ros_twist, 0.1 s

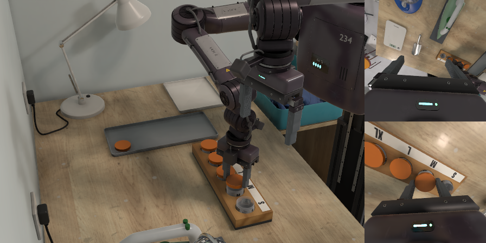R 382 -81 882, 0 0 -100, -23 97 0, 54. L 558 180 1269, 0 0 -100, 0 -100 0, 110. Base. Camera 1148 722 1774, -49 -68 -53, -81 59 -1

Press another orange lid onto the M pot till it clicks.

right_twist: {linear: {x: -0.001, y: 0.002, z: -0.053}, angular: {x: -0.04, y: 0.08, z: 0.00}}
right_gripper: {position: 0.046}
left_twist: {linear: {x: 0.000, y: 0.000, z: 0.000}, angular: {x: 0.00, y: 0.00, z: 0.00}}
left_gripper: {position: 0.110}
cmd_vel: {linear: {x: 0.000, y: 0.000}, angular: {z: 0.00}}
